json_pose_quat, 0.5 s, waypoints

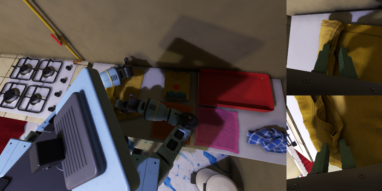R 402 40 32, 6 74 -67, -5 -66 -75, 20. L 679 91 31, 36 61 -71, -5 -74 -67, 20. Base. Camera 198 -283 898, 33 16 -93, 16 -98 -11
{"right": {"position": [0.402, 0.040, 0.032], "rotation": [0.409, -0.912, 0.034, -0.015], "gripper": 0.020}, "left": {"position": [0.679, 0.091, 0.031], "rotation": [0.348, -0.919, 0.091, -0.161], "gripper": 0.020}, "base": [0.000, 0.000, 0.000]}

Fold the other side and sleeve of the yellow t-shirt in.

{"right": {"position": [0.401, 0.024, 0.047], "rotation": [0.398, -0.917, 0.035, -0.014], "gripper": 0.028}, "left": {"position": [0.676, 0.081, 0.043], "rotation": [0.342, -0.921, 0.090, -0.160], "gripper": 0.028}}
